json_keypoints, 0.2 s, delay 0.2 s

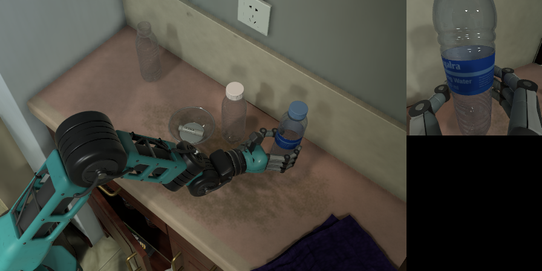R 263 -626 1103, 36 -92 -14, -93 -36 1, 50, tips 0 -36 122, 19 29 123, 0 28 123, -19 28 123. Camera -350 -408 2071, 56 -2 -83, -7 -100 -2
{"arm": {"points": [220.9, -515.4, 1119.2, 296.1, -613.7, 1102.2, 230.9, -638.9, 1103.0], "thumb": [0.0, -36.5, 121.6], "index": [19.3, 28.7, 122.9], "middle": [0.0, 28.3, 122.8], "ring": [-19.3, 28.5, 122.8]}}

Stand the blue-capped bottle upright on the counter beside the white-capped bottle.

{"arm": {"points": [222.7, -515.7, 1103.0, 293.2, -616.6, 1098.1, 242.0, -637.3, 1098.6], "thumb": [0.0, -30.5, 121.5], "index": [19.3, 25.7, 122.7], "middle": [0.0, 25.1, 122.2], "ring": [-19.3, 25.3, 122.2]}}
